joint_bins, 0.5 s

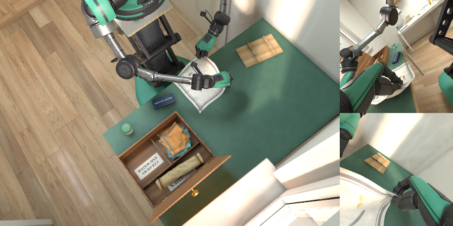R joints 47 8 -53 66 73 -50 -47, 524 115 886, 8 25 -97, 24 94 26, 0, tips 15 46 122, 24 55 124, 6 52 123, -10 43 56, -22 41 51. L joints 6 63 -34 122 92 -44 -57, 317 116 885, 6 -25 -97, -17 95 -26, 0, tips 15 -44 125, 26 -49 125, 8 -51 127, -10 -43 56, -22 -42 51. Torso joints 337. Base. Camera 960 -348 2203, -34 11 -93, 58 81 -12

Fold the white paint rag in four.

130 100 125 89 127 142 112 0 128 128 128 128 128 128 128 128 128 128 128 128 128 128 128 110 135 139 109 159 130 85 0 128 128 128 128 128 128 128 128 128 128 128 128 128 128 128 128 128 128 128
